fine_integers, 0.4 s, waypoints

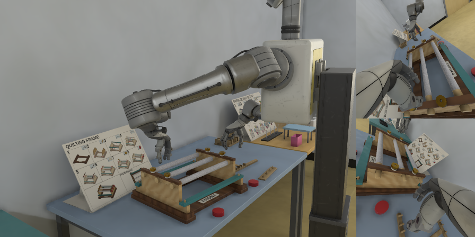R 421 -429 164, -1 1 -100, 83 55 0, 61, tips 12 12 134, 26 90 135, 7 90 135, -11 44 71. L 565 56 228, -1 0 -100, -4 100 0, 35, tips 14 -25 134, 26 -77 136, 6 -76 136, -11 -43 71. Base. Camera -211 1291 739, 48 -85 -22, -87 -49 -3
42135,-42922,16357,-14787,-27587,-14,6136,1228,1213,13399,2595,8982,13529,688,8955,13543,-1104,4356,7105,56496,5609,22819,613,-31336,-40,3542,1440,-2496,13364,2574,-7665,13565,636,-7650,13583,-1078,-4322,7123,0,0,0

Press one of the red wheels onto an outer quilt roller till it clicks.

38501,-35740,5948,-19409,-24687,94,6163,1270,1186,13401,2595,8998,13530,688,8970,13545,-1104,4338,7046,59826,1322,23363,8388,-30295,45,3529,1389,-2493,13360,2577,-7671,13563,634,-7644,13586,-1080,-4322,7133,-4,0,-4
